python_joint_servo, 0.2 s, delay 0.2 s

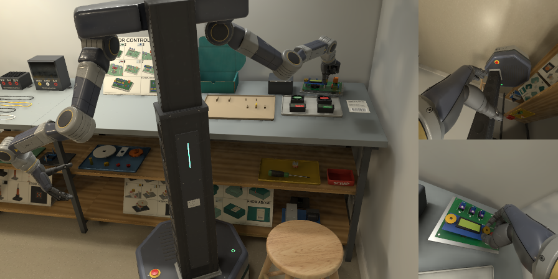R joints -77 -61 120 45 62 -52 -21, 240 -801 865, 2 -1 -100, 66 -75 3, 8, tips 16 32 124, 15 64 126, 7 45 70, -10 42 61, -21 41 56. L joints -36 -52 76 69 67 -100 56, 25 425 748, 26 -89 -38, 48 -23 85, 96, tips 15 12 123, 21 -106 124, 4 -106 125, -13 -107 122, -28 -104 102. Torso joints 598. Base. Camera -1228 220 1545, 83 -24 -50, -30 -95 -6
right.servo_j([-1.350, -1.065, 2.099, 0.793, 1.087, -0.907, -0.359])
right.gripper.move(0.008)
right.move_thumb(0.016, 0.032, 0.124)
right.move_index(0.015, 0.064, 0.126)
right.move_middle(0.007, 0.045, 0.070)
right.move_ring(-0.010, 0.042, 0.061)
right.move_little(-0.021, 0.041, 0.056)
left.servo_j([-0.621, -0.912, 1.327, 1.204, 1.178, -1.749, 0.982])
left.gripper.move(0.096)
left.move_thumb(0.015, 0.012, 0.123)
left.move_index(0.021, -0.106, 0.124)
left.move_middle(0.004, -0.106, 0.125)
left.move_ring(-0.013, -0.107, 0.122)
left.move_little(-0.028, -0.104, 0.102)
torso.move(0.598)
base.move(0.000, 0.000, 0.000)

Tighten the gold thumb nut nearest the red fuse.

right.servo_j([-1.350, -1.064, 2.099, 0.794, 1.086, -0.908, -0.357])
right.gripper.move(0.010)
right.move_thumb(0.003, 0.032, 0.124)
right.move_index(0.027, 0.064, 0.125)
right.move_middle(0.007, 0.045, 0.069)
